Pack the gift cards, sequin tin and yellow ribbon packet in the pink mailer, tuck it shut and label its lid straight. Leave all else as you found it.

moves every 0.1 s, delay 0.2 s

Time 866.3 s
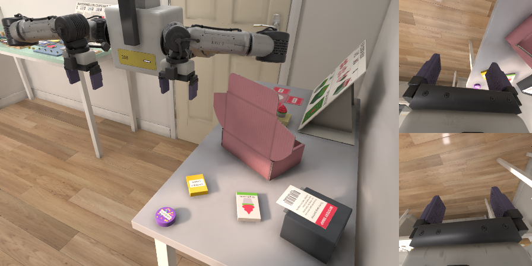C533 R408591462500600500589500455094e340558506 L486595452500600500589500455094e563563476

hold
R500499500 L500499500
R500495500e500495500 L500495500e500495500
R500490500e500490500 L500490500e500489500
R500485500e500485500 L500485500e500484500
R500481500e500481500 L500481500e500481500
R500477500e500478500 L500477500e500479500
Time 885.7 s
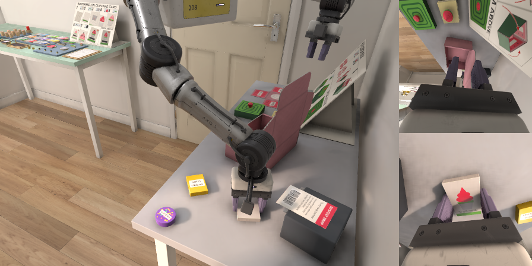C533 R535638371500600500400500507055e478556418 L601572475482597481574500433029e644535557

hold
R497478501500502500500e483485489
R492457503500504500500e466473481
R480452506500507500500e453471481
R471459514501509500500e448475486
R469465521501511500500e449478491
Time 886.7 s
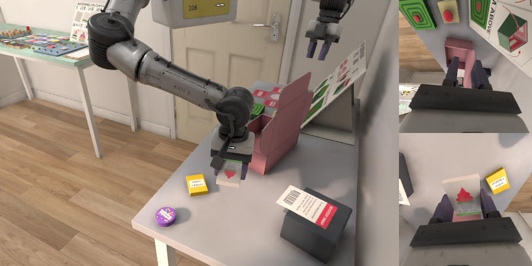C533 R522613380500600499403500525055e450541409 L601572475482597481574500433029e644535557

R514497549500511500500 L500500500
R521500549500511500500
R527502546501511500500e522507500
R533503542501511500500e531508500
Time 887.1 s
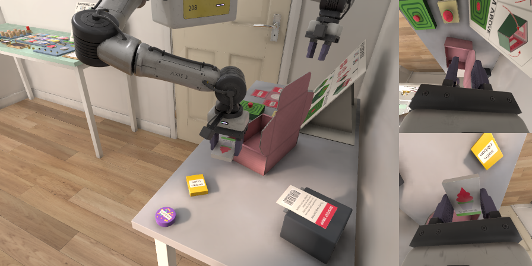C533 R522609398500600499409500541055e444540410 L601572475482597481574500433029e644535557

R537504538500511500500e537511502
R540505535500511500500e540513505 Le501496500
R540506532500511500500e542514508
R533511525500509500500e534513509
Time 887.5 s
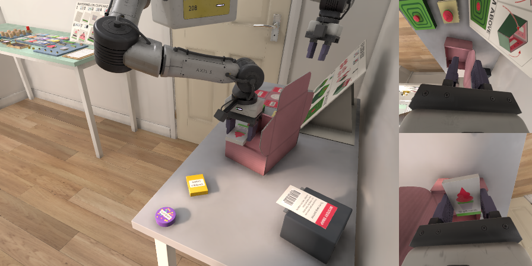C533 R536610417500600500417500555055e457544410 L601572475482597481574500433029e644535557

R523516518500507500500e525514509
R510511509500504499500e512508505
hold
R500500499500500500500
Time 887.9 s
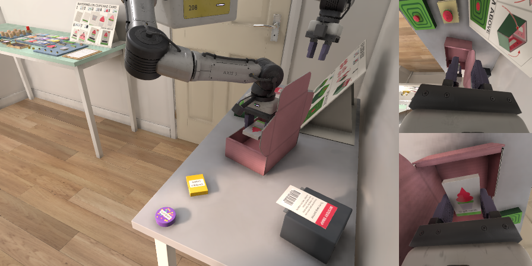C533 R550615429499600500425500566055e472550414 L601572475483597481574500433029e644534557

R500500499
R500503500
R499517500
R499532501
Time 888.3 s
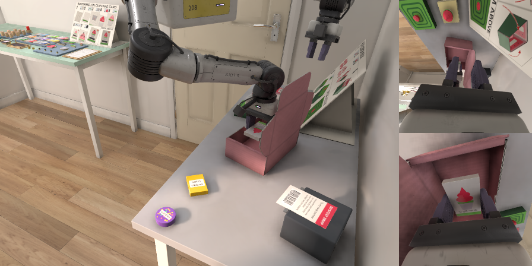C533 R551616429500600500426500567055e473551414 L601572475483597481574500433029e644534557

R499540502
R499538500
R500529499
R500518500500500500512
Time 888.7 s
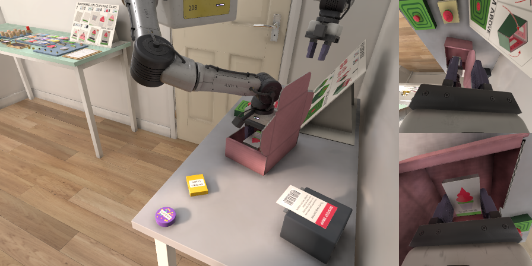C533 R550628430500600500426500567055e473556417 L601572475483597481574500433029e644534557

R500508500
hold
hold
hold
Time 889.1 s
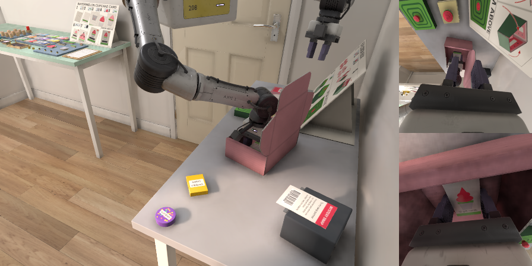C533 R550637429500600500426499567055e475561420 L601572475483597481574500433029e644534557

R500500500
hold
hold
hold
R500481500
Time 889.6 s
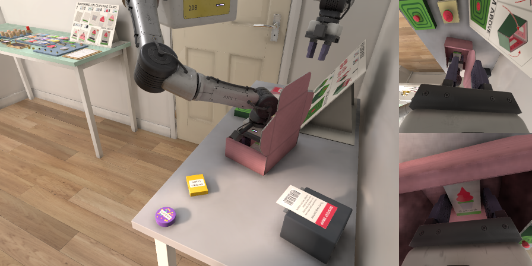C533 R550636429500600500426500567067e475561420 L601572475482597481574500433029e644534557

R500462500
R500456498e494476487
R496460496500501500512
R482468485500506499500
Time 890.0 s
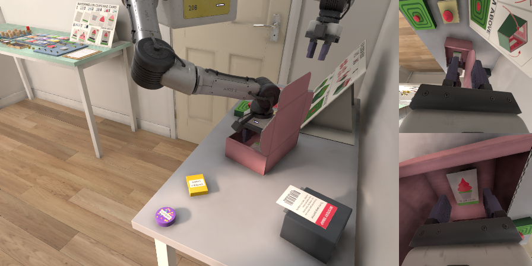C533 R550626429500600500426500567067e473557417 L601572475482597481574500433029e644534557

R469477473501512498500
R468487472501515498500
R474495477500515497500
R477500479500515497500
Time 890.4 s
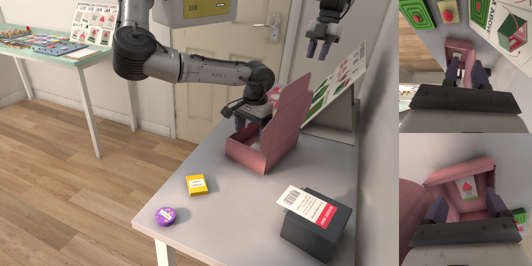C533 R541613421502600500435501576079e463549412 L600572475482597481574500433029e644534557

R474500476501516498500
R471500474501516498500
R469500473500515497500e468493501
R468502473500515497500e469492502
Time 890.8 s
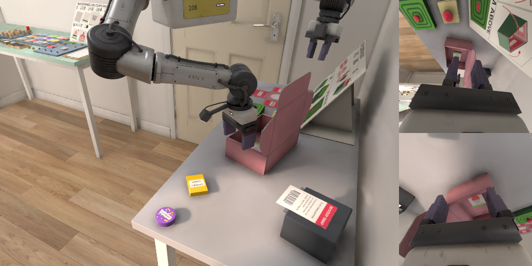C533 R532613413505600500451502587079e450548412 L601572475482597481574500433029e644534557

R469502472501516497500
R470503472501516497500
R470503472500515498500
R469504472500515498500
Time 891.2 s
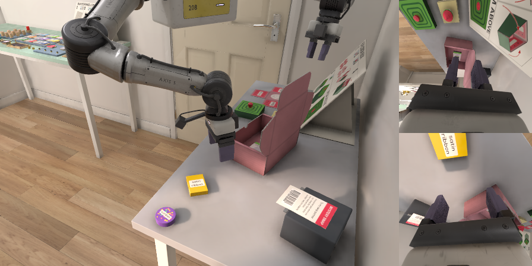C533 R517613399510599499476503597079e436545413 L601572475482597481574500433029e644534557

R468505471500516497500
R468506471500516497500
R468507472501515498500
R469507472501515498500
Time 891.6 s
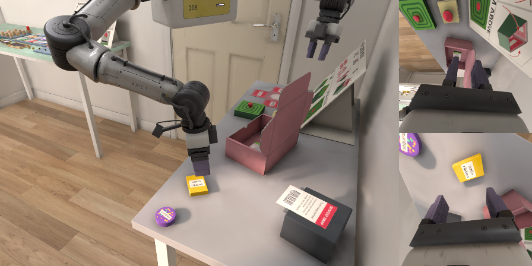C533 R503615386514599497500503600079e426544415 L601572475482597481574500433029e644534557

R469508472500515497500
R469509472500516497500e489497504
R470509473500516498500
R475512477500514498500
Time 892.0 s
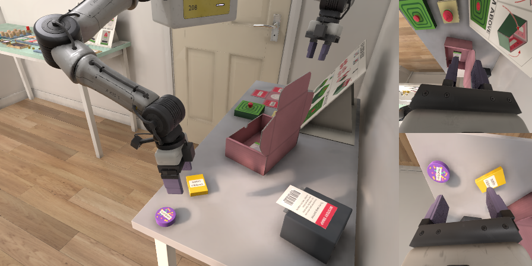C533 R490619374517598494523502597079e419544418 L601572475482597481574500433029e644534557

R481516483500512498500
R489520490500509498500
R495520494500506499500
R498513498
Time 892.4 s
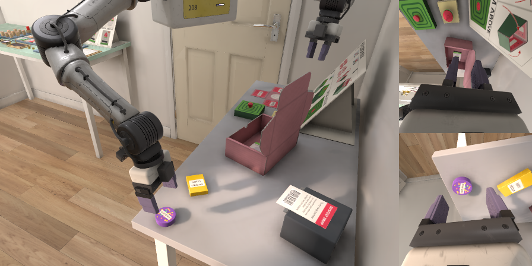C533 R480625365518598491542500591079e417545419 L601572475482597481574500433029e644534557

hold
hold
hold
R504507498
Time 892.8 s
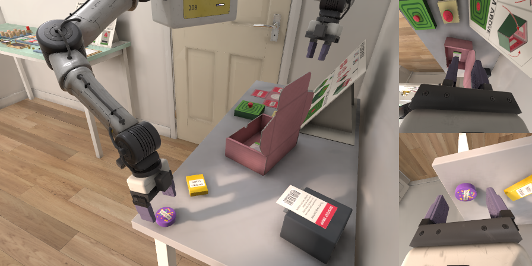C533 R479629364518598491545500589079e418548419 L601572475482597481574500433029e644534557

R507514497500500500467
R510518497
R508516496
R505509497
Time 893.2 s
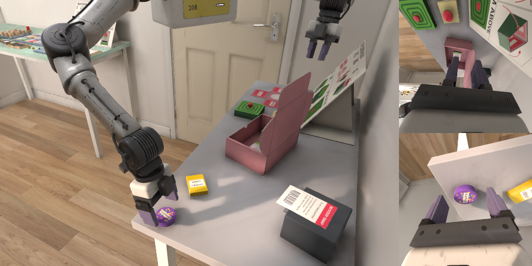C533 R481633363518598491545500589079e421549419 L601572475483597481574500433029e644534557

hold
R499500500
hold
hold
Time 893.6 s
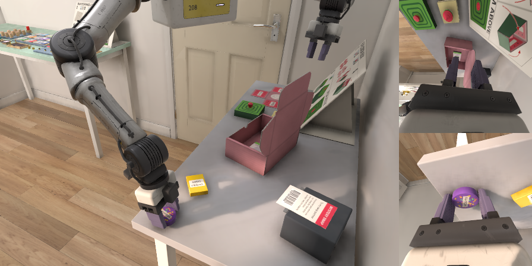C533 R483637362518598491545500589050e425552419 L601572475483597481574500433029e644534557

R500500500500500500495
R500497500
R502481502500498500500
R507465506500495500500
R517466515500491500500e490482497
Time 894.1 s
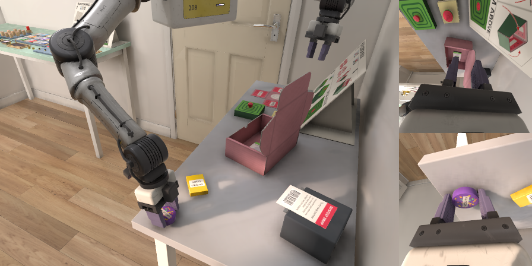C533 R483635363518598491545500589050e424552419 L601572475482597481574500433029e644534557

R526477526500486500500e497488496
R533486533500484500500
R535489535500484500500
R536489536501484500500
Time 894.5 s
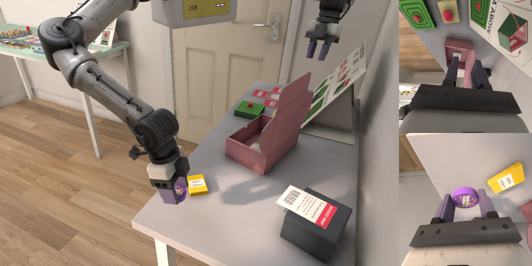C533 R491623371520598493530501595050e421546418 L601572475482597481574500433029e644534557

R537489536501484500500
R537489535500484500500
R536489535500484500500e518500494
R536489536501484499500e521500493
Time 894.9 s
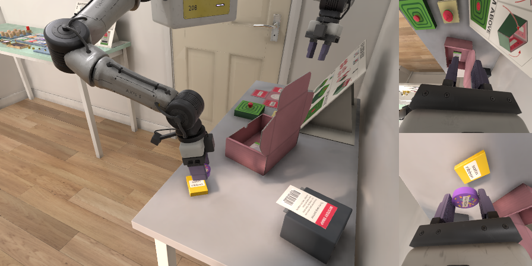C533 R507618386520598498506500600050e425546416 L601572475482597481574500433029e644534557

R536490535500485500500e523501494
R536490535500485500500
R536490535501484500500
R534492534501484500500
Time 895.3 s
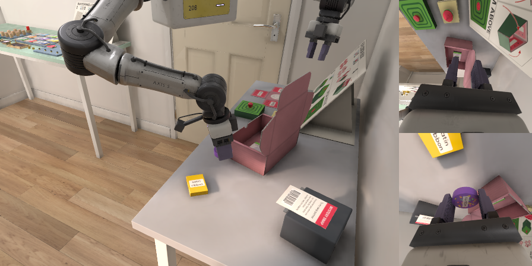C533 R522613402520598503483500599050e433547414 L600572475482597481574500433029e644534557

R533493533500484500500
R535495535500484500500
R538496538500484499500e539503499
R538499538500484499500
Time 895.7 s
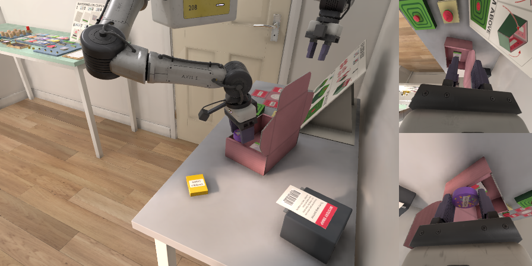C533 R537610417519598508460500591050e446549412 L600572475482597481574500433029e644534557

R538501537500485500500
R537504537500485500500
R534505534500485500500
R526511527500487500500
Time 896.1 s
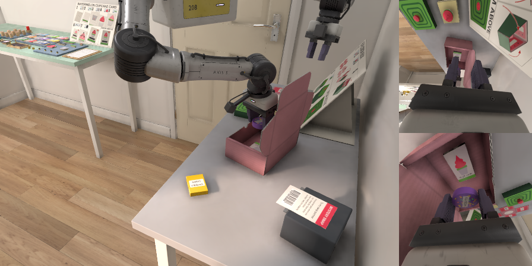C533 R553610434517598513439500580050e464551413 L601572475483597481574500433029e644534557

R517515518500490500500
R508511509
hold
hold
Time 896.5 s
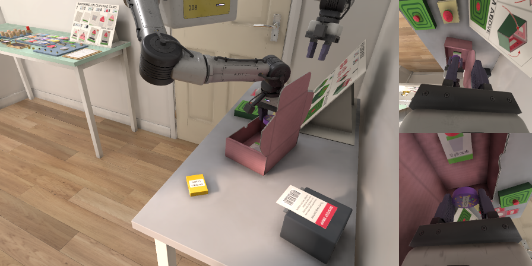C533 R563615444514598515426500567050e478555417 L601572475483597481574500433029e644534557

hold
hold
R500517500
R500534499
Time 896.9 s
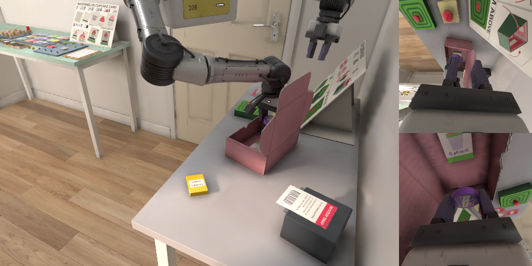C533 R564615444514598515426500568050e479555418 L601572475482597481574500433029e644534557

R500542501e504517510
R500538501
R500528499
R500518499500500500512
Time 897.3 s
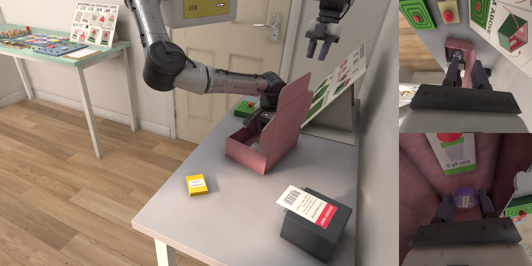C533 R564629444514598515426500568050e480560421 L601572475483597481574500433029e644534557

R500509500
hold
hold
hold
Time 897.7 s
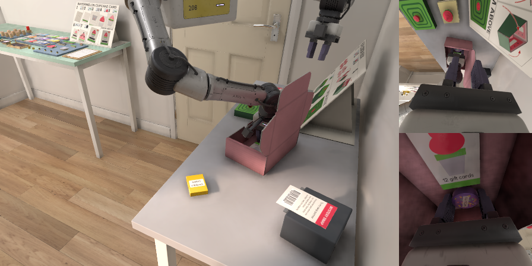C533 R564636444514598515426500568050e481564424 L601572475483597481574500433029e644534557

hold
hold
hold
R500477500
R499456499500499500516
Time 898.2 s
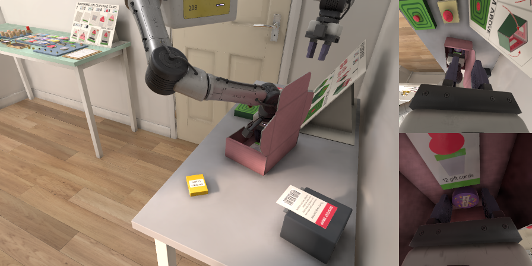C533 R564636444514598515426500568062e481564424 L601572475482597481574500433029e644534557

R495452493499498500500
R487462488499495500500
R475476479498490501500
R466488470497486501500e470481485
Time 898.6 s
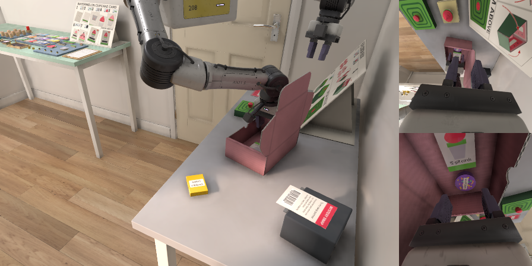C533 R562619442514598515425501566063e478558419 L601572475482597481574500433029e644534557

R461495465497484501500e467482487
R460497464497483502500
R460499464497483502500
R460501464496484501500
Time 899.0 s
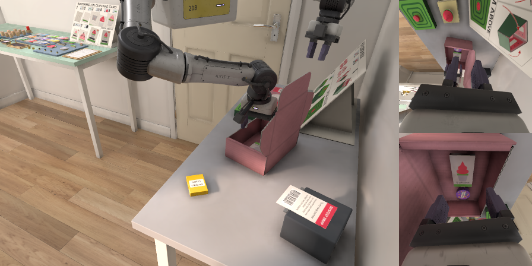C533 R547614429510599513413502548078e466550413 L601572475482597481574500433029e644534557

R460503463496484501500
R460505464496483501500
R461508464496483501500
R461510464496484501500e475490500
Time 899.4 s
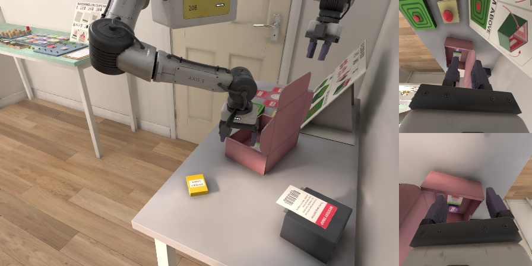C533 R532615415506599510404503528078e451545410 L600572475482597481574500433029e644534557

R461511464497484501500e477492501
R462512465496483502500
R465515468496484502500
R470519473497485501500
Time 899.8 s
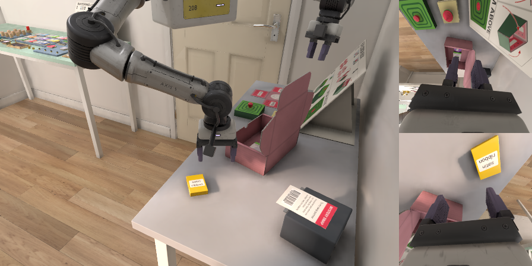C533 R513619397502600505400502500078e440541411 L601572475482597481574500433029e644534557

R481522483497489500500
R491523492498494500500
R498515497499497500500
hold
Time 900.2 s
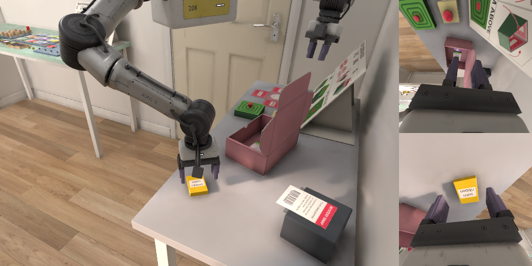C533 R502628387500600500402500481078e434543412 L600572475482597481574500433029e644534557

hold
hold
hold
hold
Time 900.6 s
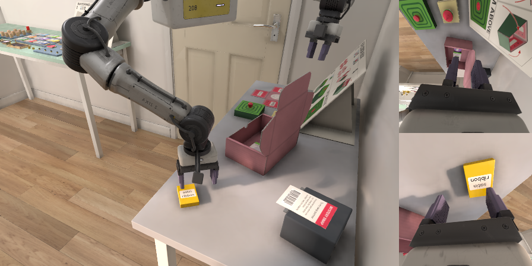C533 R502630387500600500402500479078e435545412 L601572475482597481574500433029e644534557

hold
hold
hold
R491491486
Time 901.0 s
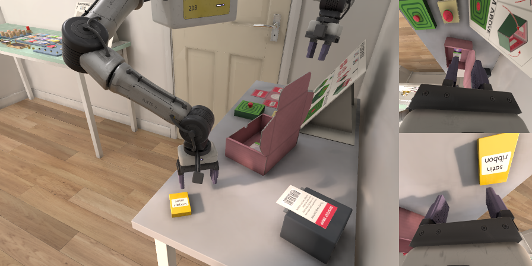C533 R502630387500600500402500480078e435545412 L601572475482597481574500433029e644534557

R483484472
R481488469
R486499478
R493509489
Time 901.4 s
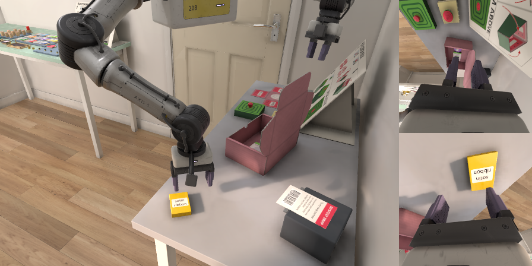C533 R498626379500600500402500480078e433543412 L600572475482597481574500433029e644534557

R497514494
R498511497
R499504499e503498499
Re501497499
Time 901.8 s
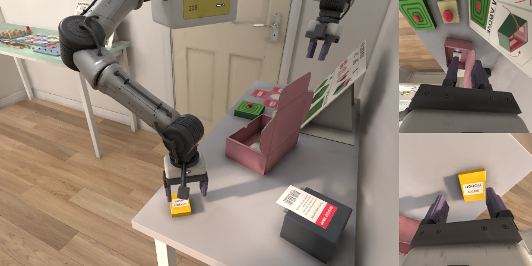C533 R495630374500600500402500479078e434544413 L601572475483597481574500433029e644534557

hold
R499501500
R492506498500501500500
R486512496500502500466
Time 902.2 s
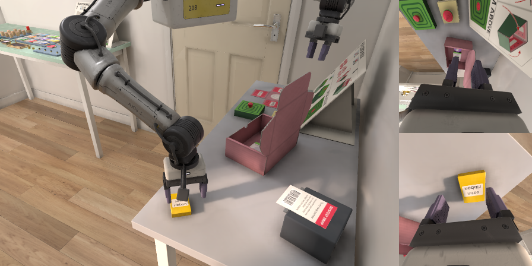C533 R495630374500600500402500480078e434544412 L601572475482597481574500433029e644534557

R489516497
R496517499
R501511500
R501504500
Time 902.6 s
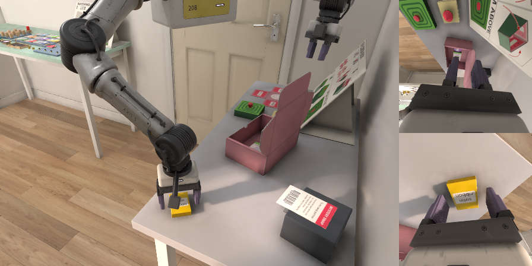C533 R490636373500600500402500481078e433546413 L600572475482597481574500433029e644534557

hold
hold
hold
hold
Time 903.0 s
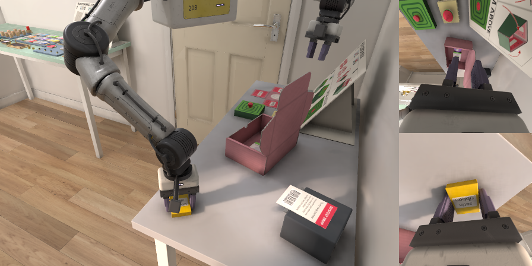C533 R491637373500600500402500481050e435548414 L601572475482597481574500433029e644534557

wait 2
R501484501500502500500
R504468504500504500500
R510466509500507500500
R518474516500509500500
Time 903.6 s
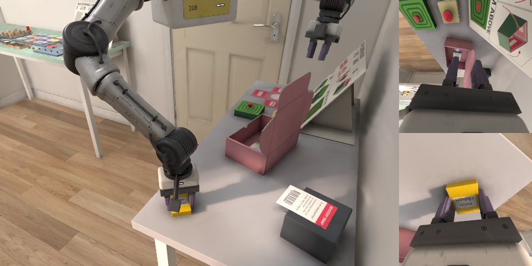C533 R491635373500600500402500482048e434546413 L601572475483597481574500433029e644534557

R526482524501511500500e505491496
R529487527501512500500
R530487527500513500500
R530488528500513500500
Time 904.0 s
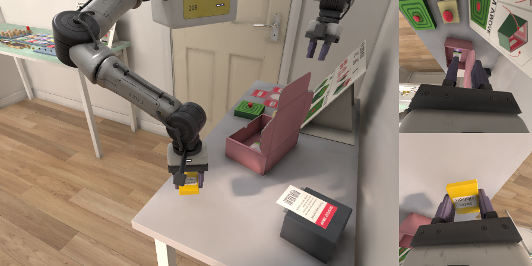C533 R498623380500600500400500495048e432541412 L601572475482597481574500433029e644534557

R530488528500513500500
R531488528500513500500
R530488527500513500500
R529489527501512500500e520500497
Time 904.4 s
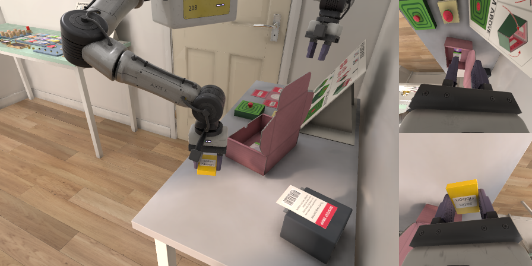C533 R511618392500600500401500515048e437541411 L601572475482597481574500433029e644534557

R527490526501512500500e522499497
R527492525500513500500
R529493526500513500500
R531494529500512500500
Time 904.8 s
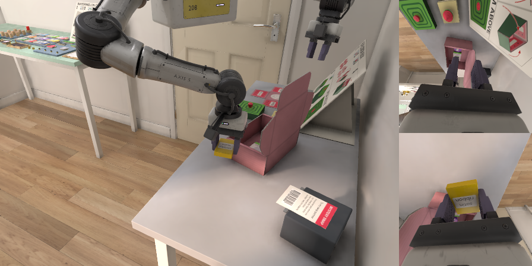C533 R523613404500600500406500533048e446541410 L601572475483597481574500433029e644534557

R533497531500513500500
R535500532500513500500
R533503530501512500500
R529506527501512500500e531508506
